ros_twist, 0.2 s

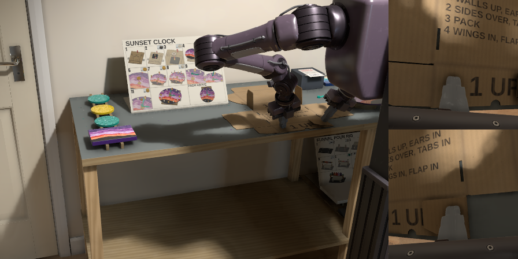R 408 -100 20, 34 33 -88, 1 -94 -35, 0. L 402 85 17, 35 -23 -91, 0 -97 24, 0. Base. Camera -997 885 695, 87 -28 -41, -30 -95 2

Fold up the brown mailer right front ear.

right_twist: {linear: {x: 0.002, y: -0.002, z: -0.001}, angular: {x: 0.00, y: 0.00, z: 0.00}}
right_gripper: {position: 0.001}
left_twist: {linear: {x: 0.005, y: 0.089, z: 0.055}, angular: {x: 0.11, y: 0.02, z: 0.06}}
left_gripper: {position: 0.000}
cmd_vel: {linear: {x: 0.000, y: 0.000}, angular: {z: 0.00}}
